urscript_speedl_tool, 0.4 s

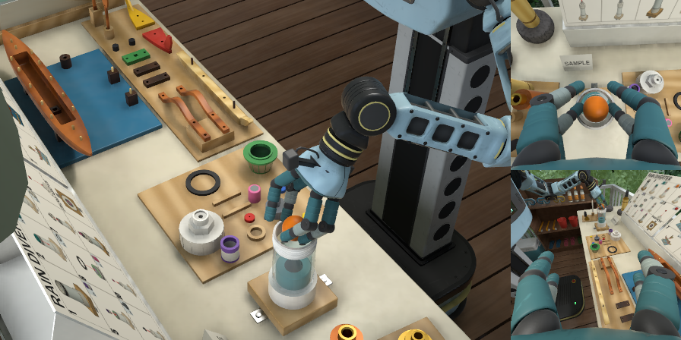R -129 747 1431, 32 41 -85, -94 2 -34, 112, tips 19 -66 131, 19 66 131, -19 66 131, -19 -66 131. L 46 884 783, -50 82 -28, -49 0 87, 30, tips 19 23 131, 19 -23 131, -19 -25 131, -19 25 131. Base. Camera 1080, 0 70 71, 100 0 0

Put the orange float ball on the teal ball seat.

speedl(in_tool([0.000, 0.000, 0.000, 0.00, 0.00, 0.00]), a=5) # right
rq_move(0) # right
set_thumb([0.000, 0.000, 0.000]) # right
set_index([0.000, 0.000, 0.000]) # right
set_middle([0.000, 0.000, 0.000]) # right
set_ring([0.000, 0.000, 0.000]) # right
speedl(in_tool([0.001, 0.001, -0.002, 0.00, 0.00, 0.00]), a=5) # left
rq_move(119) # left
set_thumb([0.000, 0.045, -0.001]) # left
set_index([0.000, -0.047, 0.000]) # left
set_middle([0.000, -0.043, 0.011]) # left
set_ring([0.000, 0.044, 0.010]) # left
set_base([0.000, 0.000, 0.000])
